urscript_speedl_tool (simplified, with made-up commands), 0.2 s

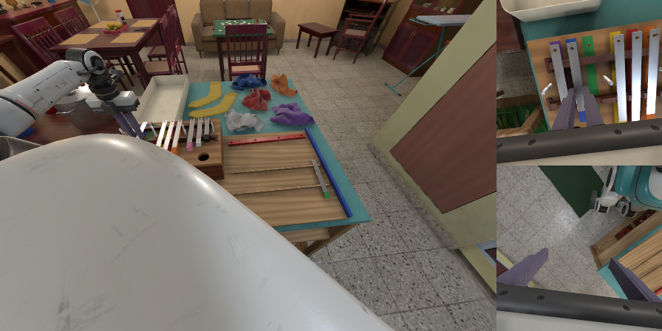R 393 90 -115, 0 100 0, -74 0 67, 128. L -436 435 495, 0 100 0, 99 0 12, 17. Base. Head 42 52. Camera 586, 0 78 62, 100 0 0

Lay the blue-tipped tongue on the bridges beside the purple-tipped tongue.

right: speedl(in_tool([0.000, 0.000, 0.000, 0.00, 0.00, 0.00]), a=5)
right: rq_move(0)
left: speedl(in_tool([0.000, 0.000, 0.000, 0.00, 0.00, 0.00]), a=5)
left: rq_move(192)
set_base([0.000, 0.000, 0.00])
set_head([0.00, 0.00])
